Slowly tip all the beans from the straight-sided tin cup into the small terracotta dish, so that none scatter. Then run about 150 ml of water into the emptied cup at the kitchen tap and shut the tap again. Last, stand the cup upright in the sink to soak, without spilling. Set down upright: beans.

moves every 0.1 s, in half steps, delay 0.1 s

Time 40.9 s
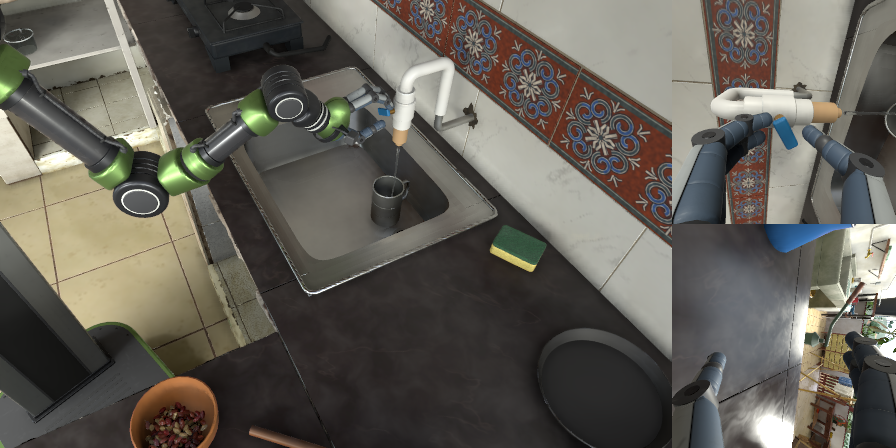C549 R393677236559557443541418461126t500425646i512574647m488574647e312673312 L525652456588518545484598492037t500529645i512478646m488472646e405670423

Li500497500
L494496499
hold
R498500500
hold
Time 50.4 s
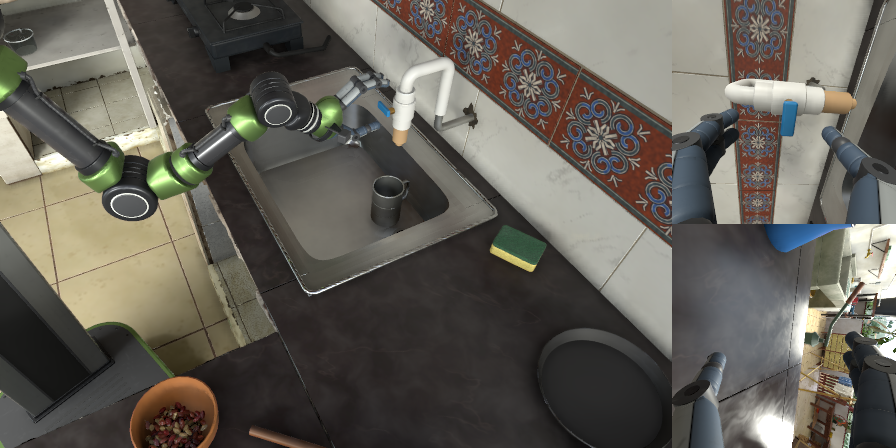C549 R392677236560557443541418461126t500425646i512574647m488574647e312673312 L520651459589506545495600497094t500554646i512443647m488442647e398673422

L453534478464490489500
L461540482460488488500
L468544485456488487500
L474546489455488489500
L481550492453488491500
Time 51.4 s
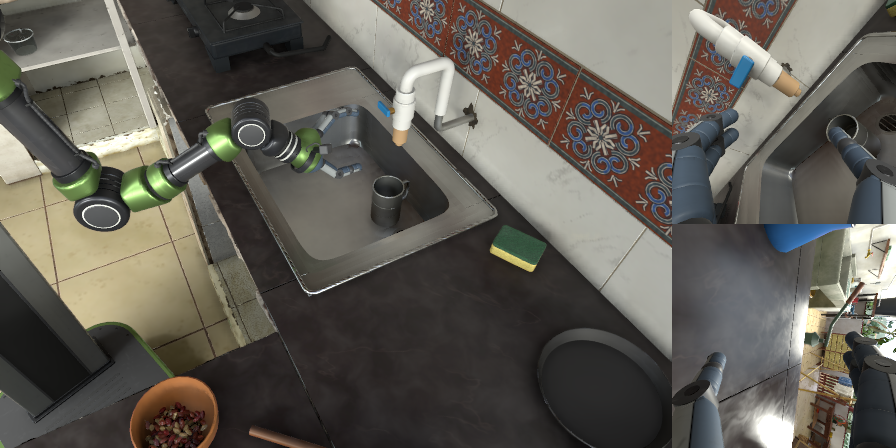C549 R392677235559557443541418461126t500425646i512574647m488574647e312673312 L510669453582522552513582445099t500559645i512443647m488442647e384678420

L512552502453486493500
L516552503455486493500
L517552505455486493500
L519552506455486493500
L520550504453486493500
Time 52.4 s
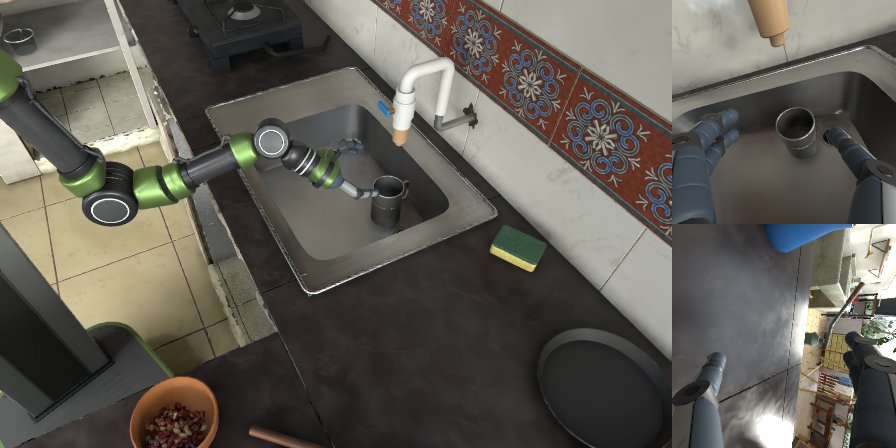C549 R392677236560557443541418461126t500425646i512574647m488574647e312673312 L517692455576547545534530411099t500559645i512443647m488442647e387677423

L518544504458486494500
L516538503464488495500
L510526502474492497500
L506516501482494498500
L502508502
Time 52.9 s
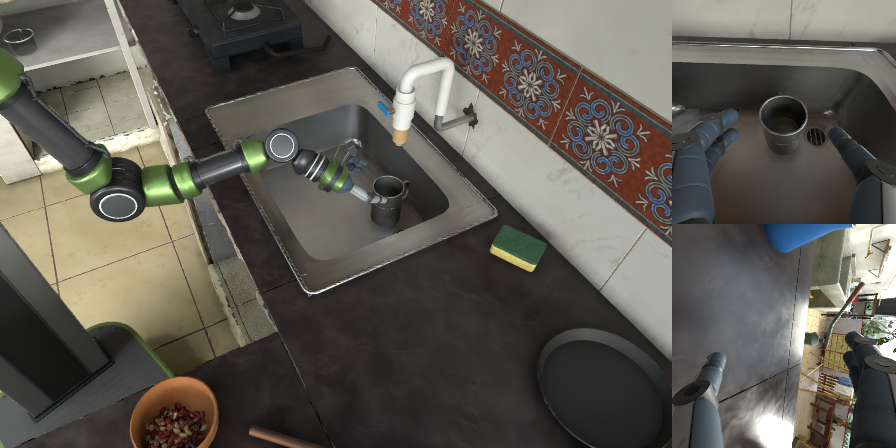C549 R392677236559557443541418461126t500425646i512574647m488574647e312673312 L522701455574556538543504410099t500559645i512443647m488442647e390676425

hold
hold
hold
L502506502t500496500i500504500m500504500
L509516506t500488500i500511500m500512500
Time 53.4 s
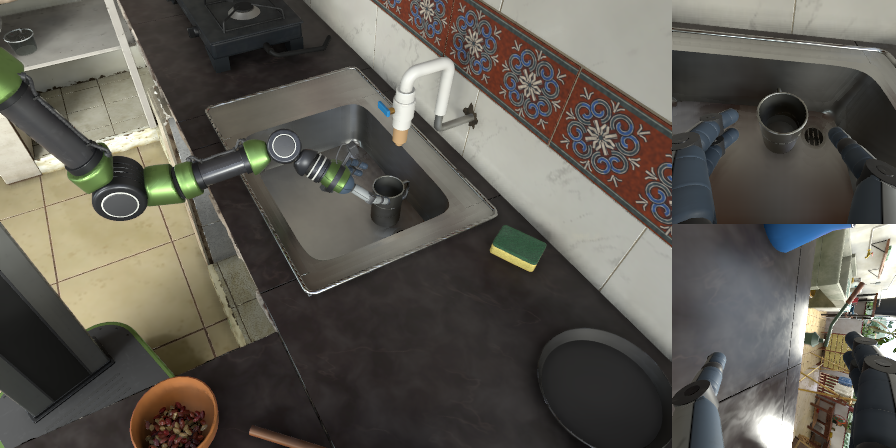C549 R392677236559557443541418461126t500425646i512574647m488574647e312673312 L522702455573558536544500410099t500559645i512443647m488442647e391675425

L522534511t500488500i500511500m500512500
L533550517t500488500i500511500m500512500
L537556520t500490500i500511500m500511500
L537554520t500494500i500504500m500504500
L529542516i500502500m500502500
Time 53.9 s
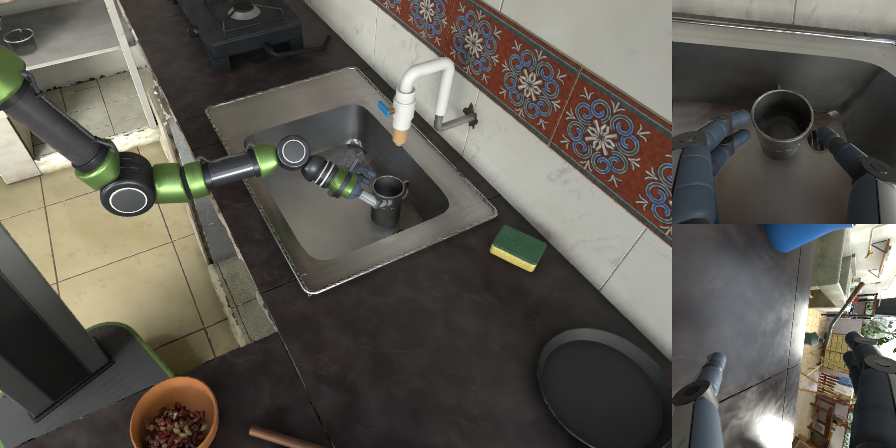C549 R392677236560557443541418461126t500425646i512574647m488574647e312673312 L527710458573558536544500410070t500544645i512456647m488457647e396673427

L522532513t500496500i500503500m500503500
L513518507t500494500i500506500m500505500
Lt500492499i500508499m500506499
Lt500492499i500509499m500506499
Lt500491498i500511499m500506499
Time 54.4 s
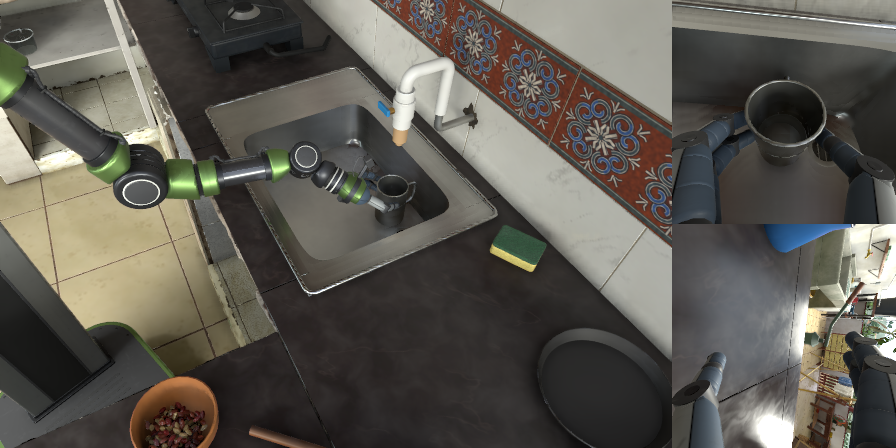C549 R392677235560557443541418461126t500425646i512574647m488574647e312673312 L532716460573557536544500410063t500540645i512457647m488462646e402671429

Lt500490498i500512499m500507499
Lt500489499i500513499
Lt500490499i500511499
Lt500491500i500510500m500505500
Lt500492500i500509500
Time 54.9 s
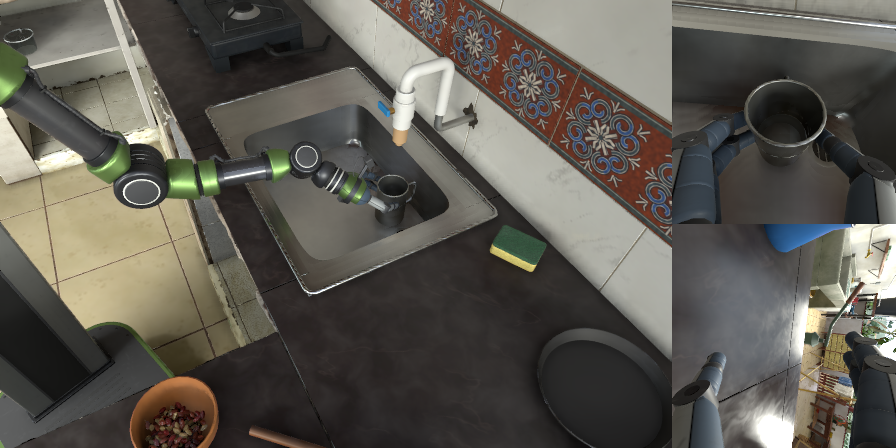C549 R392677235560557443541418461126t500425646i512574647m488574647e312673312 L532716460573557536544500410062t500539645i512458646m488463646e402670429

Lt500493500m500504500
Lt500496500i500505500m500502500
Lt500500499i500501500m500500499
Lt500501500i500499500m500499500
Lt500503500i500497500m500497500
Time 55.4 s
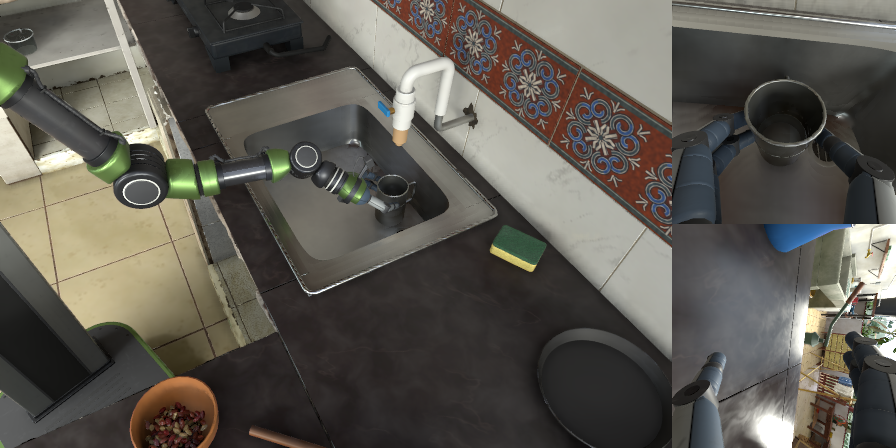C549 R392677235560557443541418461126t500425646i512574647m488574647e312673312 L532716460573557536544500410063t500540645i512457647m488462646e402670429

Lt500504500i500496500m500496500
Lt500509500i500492500m500491500
Lt500510500i500492500m500489500
Li500496500
hold
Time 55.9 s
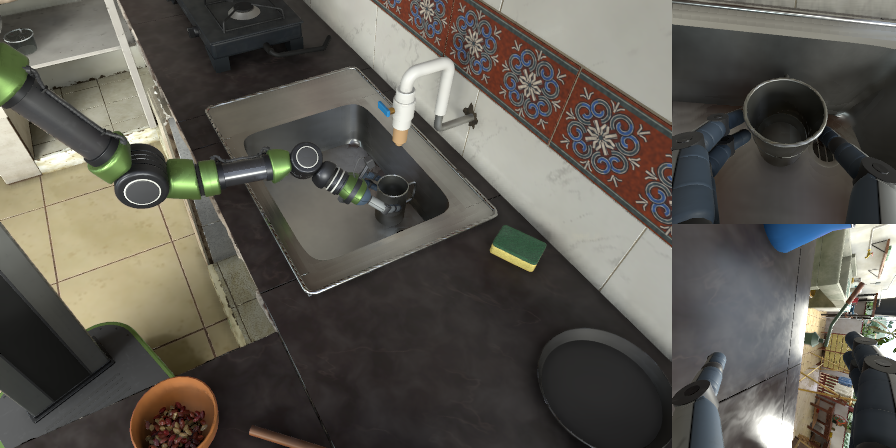C549 R392677236559557443541418461126t500425646i512574647m488574647e312673312 L532716460573558536544500410079t500548645i512450647m488454646e402670429

hold
hold
hold
L500496502
L504496503
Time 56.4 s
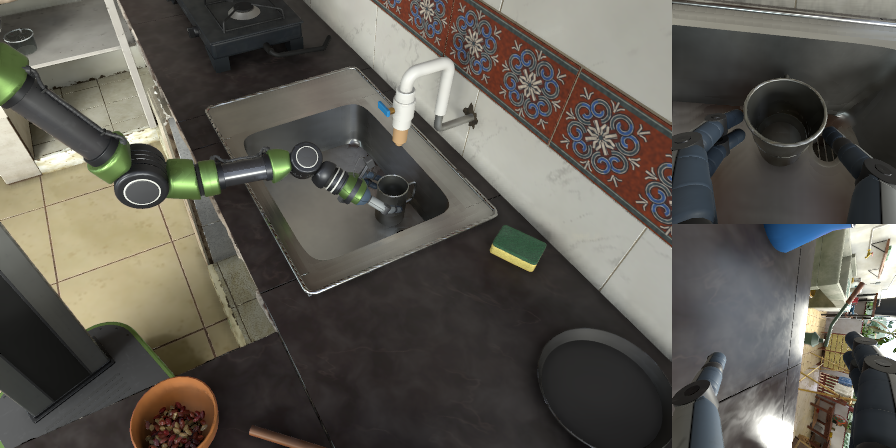C549 R392677236559557443541418461126t500425646i512574647m488574647e312673312 L532716460573558536544500410086t500552645i512448647m488449646e402670429

L509496504
L515498507
L519498508
L515498505
L511498504
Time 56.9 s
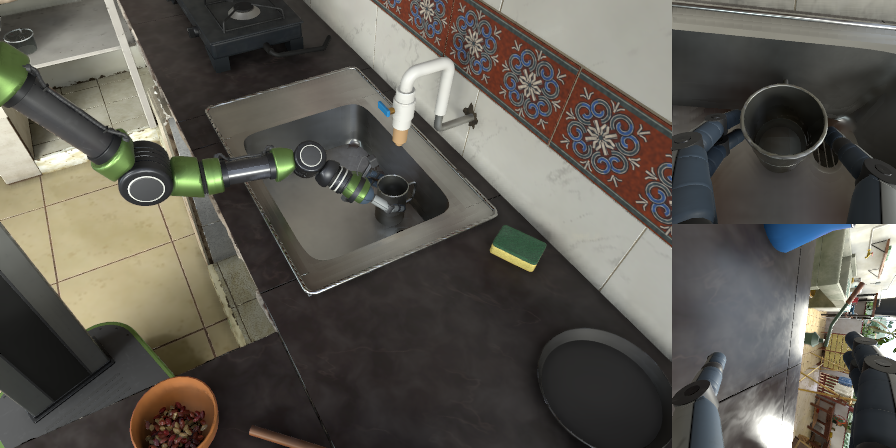C549 R392677236559557443541418461126t500425646i512574647m488574647e312673312 L534716461573558536544500410086t500552645i512448647m488449646e405669430

hold
hold
L498496500
hold
hold
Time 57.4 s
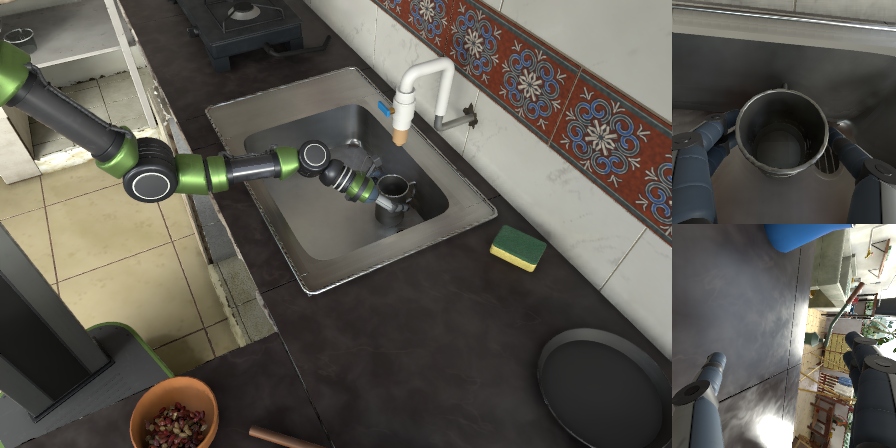C549 R392677236559557443541418461126t500425646i512574647m488574647e312673312 L536717462573558536544500410086t500552645i512448647m488449646e407668431

Lt500491500i500508500m500509500
Lt500487500i500512500m500513500
Li500512500
Lt500500501i500499500m500501500
Lt500493500i500502500m500506500
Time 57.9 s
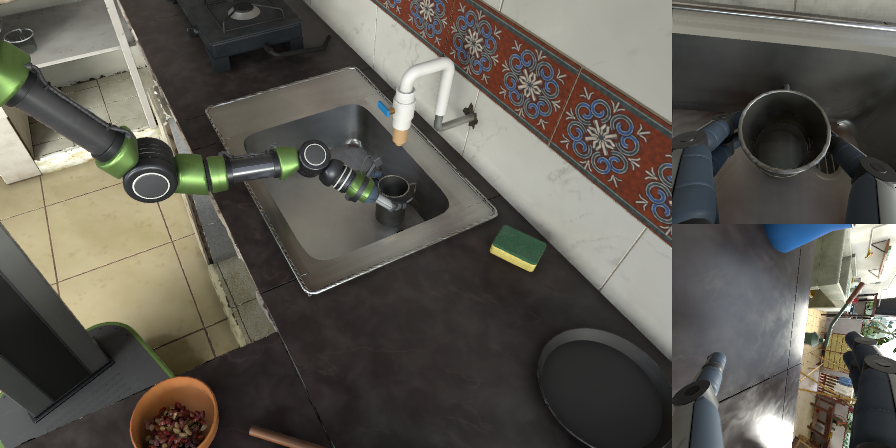C549 R392677236559557443541418461126t500425646i512574647m488574647e312673312 L536716462573558536544500410070t500544645i512458647m488456646e407668431

Lt500483498i500508499m500513499
Lt500479497i500513499m500516499
Lt500477495i500517497m500523497
Lm500524497
Lt500479496i500516498
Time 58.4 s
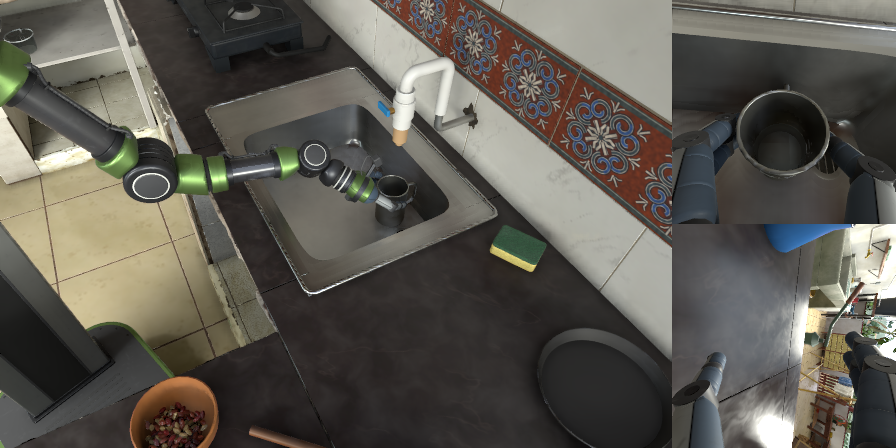C549 R392677235559557443541418461126t500425646i512574647m488574647e312673312 L536716461573558536544500410066t500540645i512460647m488455646e407668431

Lt500481497i500514499m500522498
Lt500482497i500513498
Lt500483498m500521498
Lt500484498i500512499m500520498
hold
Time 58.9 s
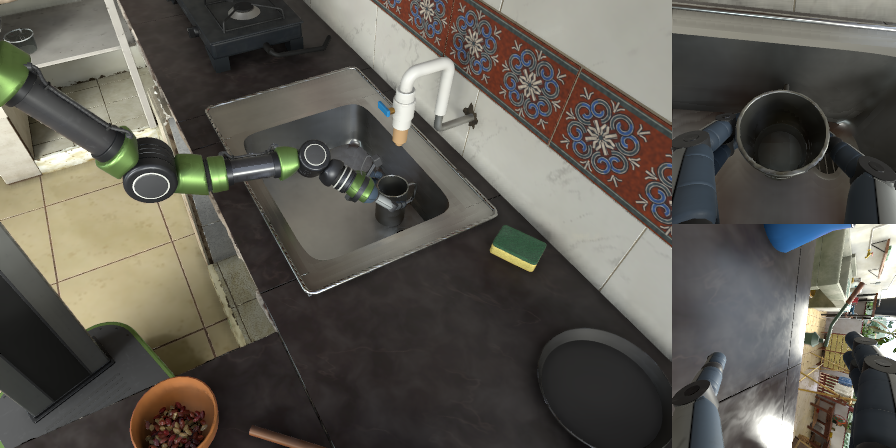C549 R392677236559557443541418461126t500425646i512574647m488574647e312673312 L536716462573558536544500410066t500540645i512460647m488455646e407668431

hold
L494490499
L490482500
L481474502
L468472506
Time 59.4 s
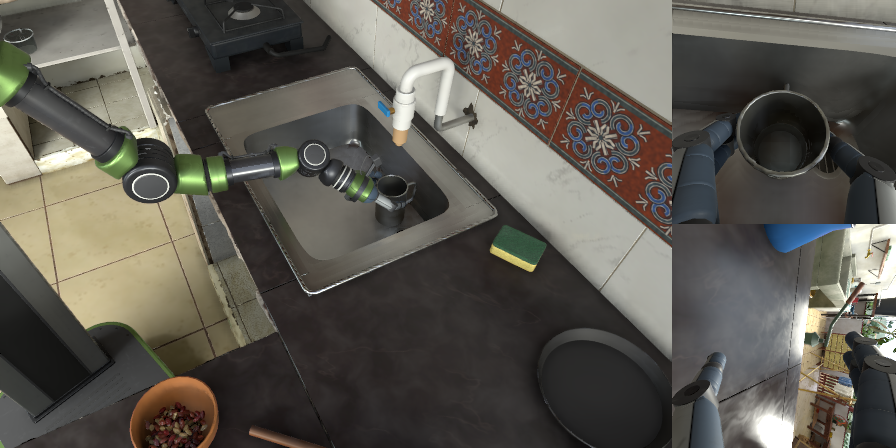C549 R392677236559557443541418461126t500425646i512574647m488574647e312673312 L536716461573558536544500410066t500540645i512460647m488455646e406668431

L449478512
L433484517
L422490523
L419494527
L419496527
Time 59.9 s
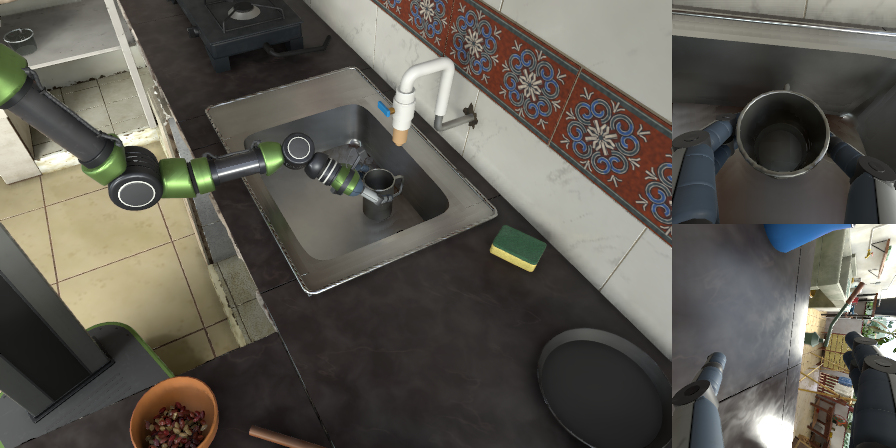C549 R392677236559557443541418461126t500425646i512574647m488574647e312673312 L526712464573558536544500410066t500540645i512460647m488455646e397673429

L424498524
L437500520
L453506513
L469510510
L483516505
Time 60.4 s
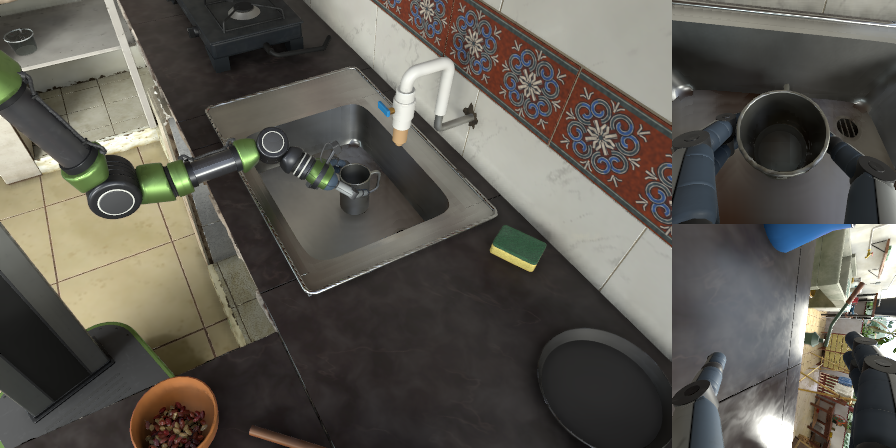C549 R392677236559557443541418461126t500425646i512574647m488574647e312673312 L512713469573558536544500410066t500540645i512460647m488455646e386677428

L491516502
L496516501
L496510499
hold
hold
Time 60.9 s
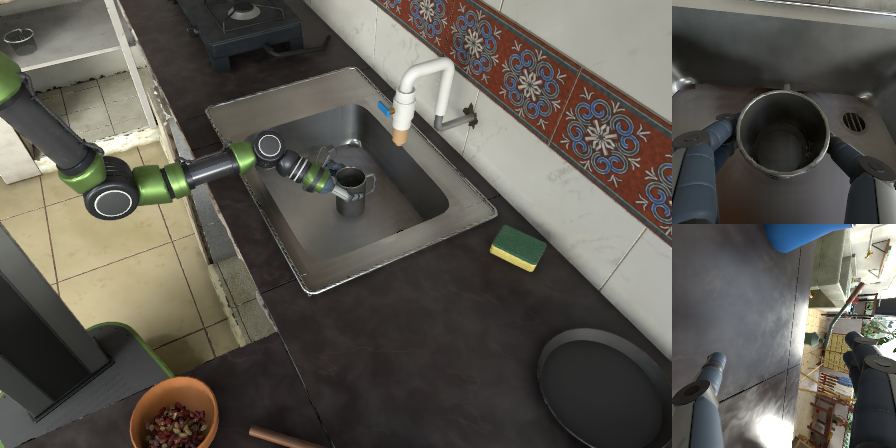C549 R392677236559557443541418461126t500425646i512574647m488574647e312673312 L511716469573558536544500410066t500540645i512460647m488455646e384677427

hold
hold
hold
L498502502t500492499i500506499m500510499
Lt500499500i500500501m500500501
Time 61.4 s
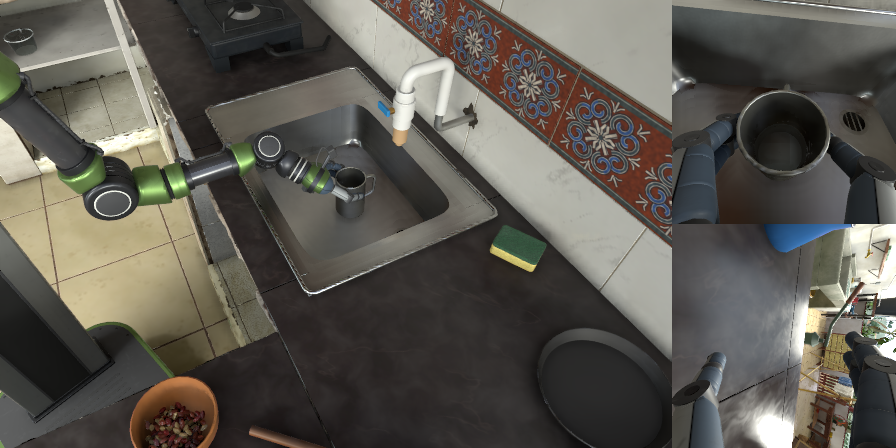C549 R392677235559557443541418461126t500425646i512574647m488574647e312673312 L511716469573558536544500410066t500540645i512460647m488456646e384677427

L498502502t500501500i500498500m500498500
Lt500502500i500497500m500497500
Lt500503500i500496500m500496500
Lt500509500i500492500m500493500
Lt500517500i500484500m500485500
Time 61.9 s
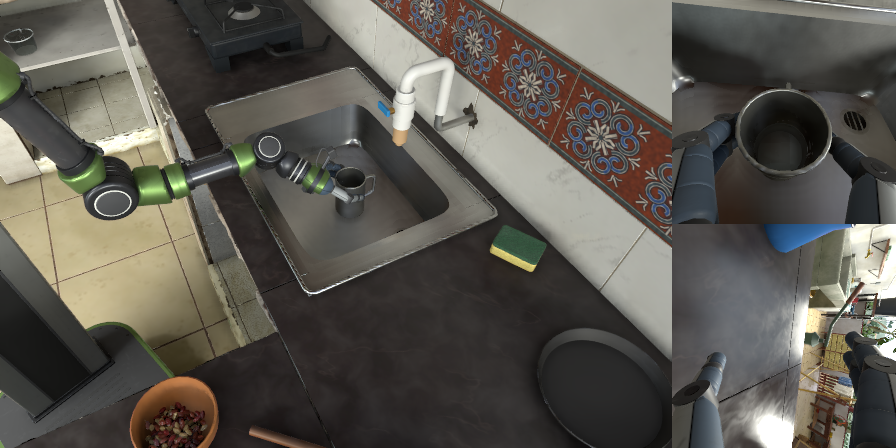C549 R392677236559557443541418461126t500425646i512574647m488574647e312673312 L511717469573558536544500410072t500544645i512457647m488453647e384677427

Lt500519501i500482500m500484500
Lt500513500i500486499m500490499
Li500493499m500497500
hold
hold
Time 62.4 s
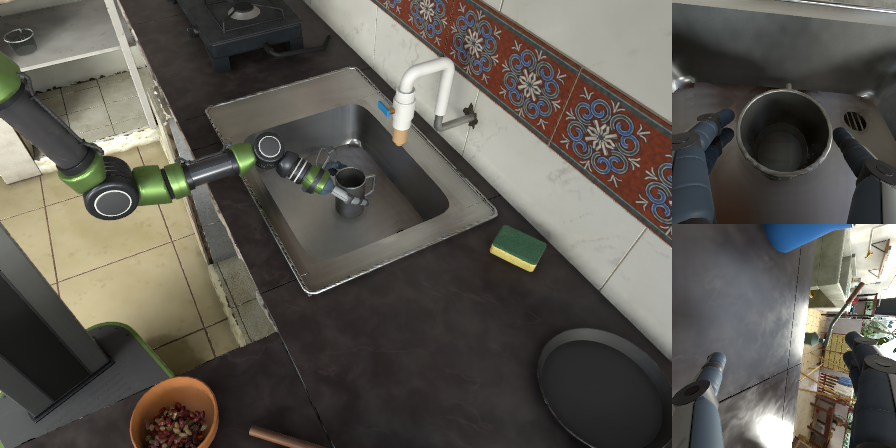C549 R392677236560557443541418461126t500425646i512574647m488574647e312673312 L511717469573558536544500410109t500564646i512438647m488437647e385677427

hold
hold
hold
hold
L494494499
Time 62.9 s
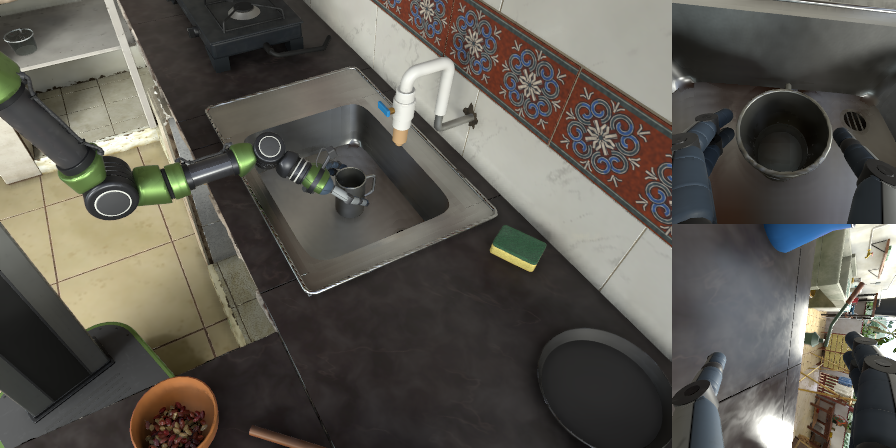C549 R392677236559557443541418461126t500425646i512574647m488574647e312673312 L511717469573558536544500410110t500564645i512437647m488437647e385677427

L491486496
L483472493
L476456489
L470442486
L468430485
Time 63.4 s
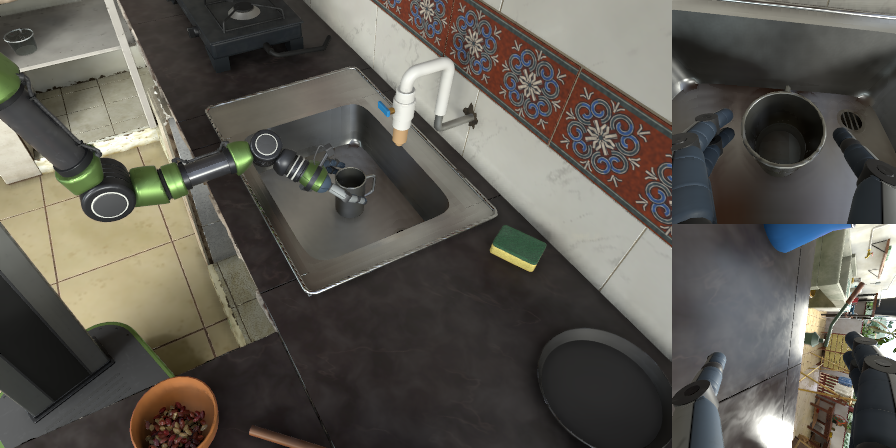C549 R392677236559557443541418461126t500425646i512574647m488574647e312673312 L509714468573558536544500410110t500564645i512437647m488437647e382678426

L464414485
L463396482
L461388482
L462392484
L468410487
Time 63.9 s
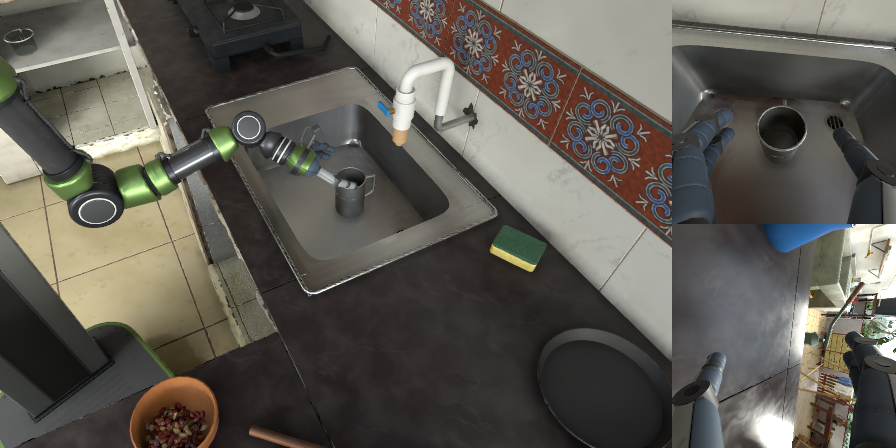C549 R392677236559557443541418461126t500425646i512574647m488574647e312673312 L502696465573558536544500410110t500564645i512437647m488437647e377679424

L475434491
L485460495
L493478496
L496490499
hold
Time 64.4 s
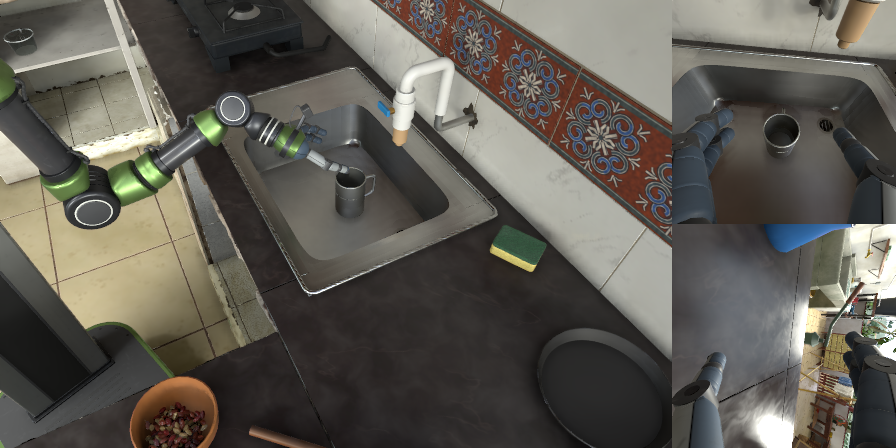C549 R392677235559557443541418461126t500425646i512574647m488574647e312673312 L498684463573558536544500410110t500564645i512437647m488437647e376679423

hold
hold
hold
hold
hold
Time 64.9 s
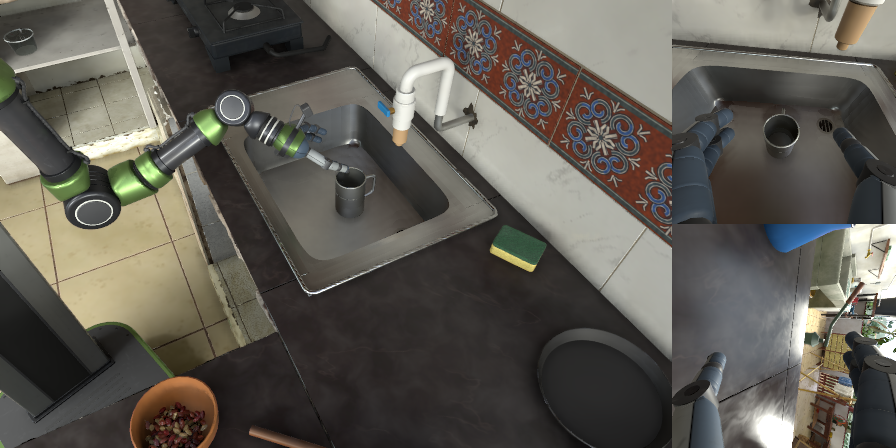C549 R392677235559557443541418461126t500425646i512574647m488574647e312673312 L498683463573558536544500410110t500564645i512437647m488437647e376679423

hold
hold
hold
hold
hold
